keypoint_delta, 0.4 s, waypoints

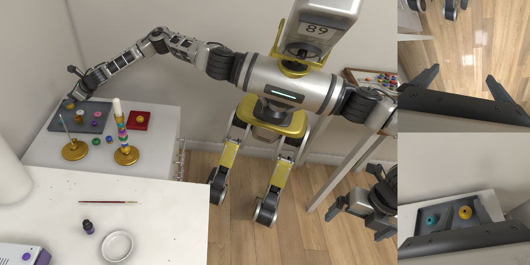R -506 766 866, -77 64 2, 3 0 100, 46. L 438 601 269, 0 100 0, 92 0 -38, 110. Base. Camera 819, 6 73 68, 100 -8 0

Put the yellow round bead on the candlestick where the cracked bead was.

R500532499500500500500500500 L500500500 B500500500
